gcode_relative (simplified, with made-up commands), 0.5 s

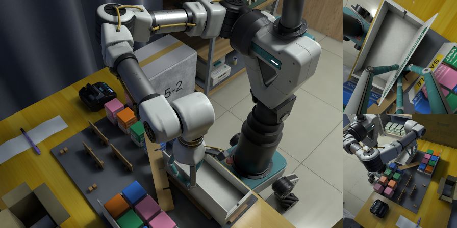R 458 107 77, 0 0 -100, 99 16 0, 0, tips 0 -8 200, 2 4 198, -6 4 200. Base. Camera 708 423 822, -35 -56 -75, -84 54 -1

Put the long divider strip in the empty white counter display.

G91 G1 X0.0 Y0.0 Z0.0 A0.0 B0.0 C0.0 S7.1
M100 (thumb) 0.0 -10.2 2.5
M100 (index) 6.8 6.4 1.9
M100 (middle) -12.8 7.4 4.4
